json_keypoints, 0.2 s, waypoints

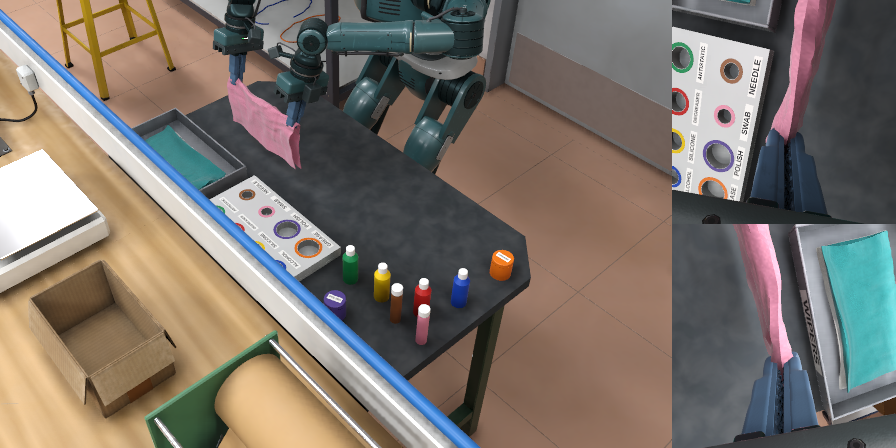R 548 -17 185, 25 8 -96, 97 1 25, 3. L 548 200 182, 25 -9 -96, -97 0 -25, 3. Base. Camera 1345 1301 1212, -45 -55 -71, -76 65 -1
{"right": {"points": [517.6, -26.7, 300.4, 536.6, -17.0, 181.7, 558.5, -16.9, 187.4]}, "left": {"points": [518.5, 210.6, 297.9, 537.4, 200.3, 179.3, 559.3, 200.3, 184.9]}, "base": [0.0, 0.0, 0.000]}

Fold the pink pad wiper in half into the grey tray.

{"right": {"points": [531.1, -51.1, 299.9, 553.2, -41.4, 181.8, 577.0, -41.2, 188.8]}, "left": {"points": [534.4, 186.5, 298.7, 553.1, 176.1, 180.0, 577.2, 176.1, 186.4]}, "base": [0.3, 0.4, 0.000]}
